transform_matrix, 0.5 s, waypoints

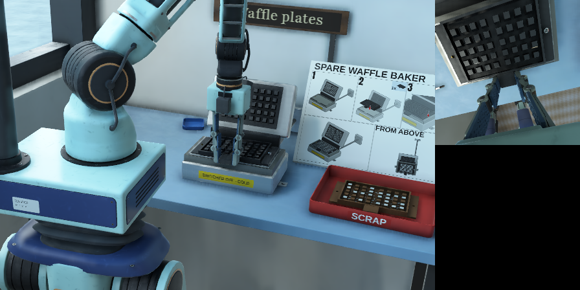R 446 -148 95, 0 -1 -100, -8 -100 1, 35. Base. Camera -936 -456 713, 90 22 -39, 25 -97 4
matrix: 0.997 -0.082 0.002 0.446 -0.082 -0.997 -0.007 -0.148 0.002 0.007 -1.000 0.095; gripper: 0.035
base: 0.000 0.000 0.000

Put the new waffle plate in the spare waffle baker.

matrix: 0.996 -0.090 0.006 0.446 -0.090 -0.996 -0.001 -0.148 0.007 0.000 -1.000 0.092; gripper: 0.026
